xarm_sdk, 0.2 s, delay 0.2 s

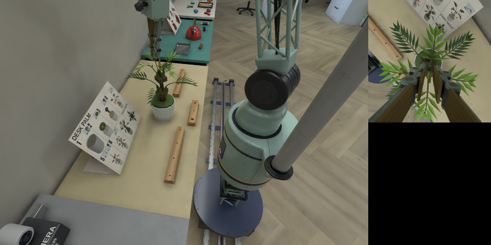R 517 -269 1161, 6 4 -100, 69 -72 2, 18. Base. Camera 251 574 1583, 9 -68 -72, -99 -15 2
arm.set_servo_cartesian([516.7, -269.1, 1160.7, 179.1, -4.1, 43.8])
arm.set_gripper_position(88)
base.move(0.0, 0.0, 0.0)

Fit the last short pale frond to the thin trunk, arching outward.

arm.set_servo_cartesian([513.3, -270.7, 1223.8, 179.6, -4.1, 43.8])
arm.set_gripper_position(344)
base.move(0.0, 0.1, 0.0)
